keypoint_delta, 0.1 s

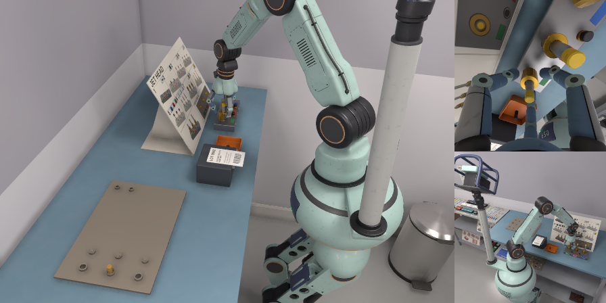R 26 741 1246, -1 100 0, 99 1 -13, 41, tips 0 -30 147, 25 12 146, -23 16 146. Base. Camera 807, 3 60 80, 100 -6 0

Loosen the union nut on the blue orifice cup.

R500500500495500501504500499t500500500i501503500m497500500
